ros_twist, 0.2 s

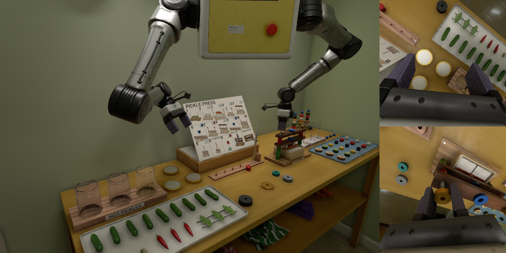R 296 -322 203, 0 0 -100, 92 -40 0, 29. L 93 214 279, -35 -50 -79, -83 55 2, 94. Base. Camera -874 232 594, 95 -5 -31, -5 -100 0

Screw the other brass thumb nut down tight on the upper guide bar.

right_twist: {linear: {x: 0.005, y: 0.009, z: -0.032}, angular: {x: 0.00, y: 0.00, z: 0.00}}
right_gripper: {position: 0.000}
left_twist: {linear: {x: 0.000, y: 0.000, z: 0.000}, angular: {x: 0.00, y: 0.00, z: 0.00}}
left_gripper: {position: 0.094}
cmd_vel: {linear: {x: 0.000, y: 0.000}, angular: {z: 0.00}}
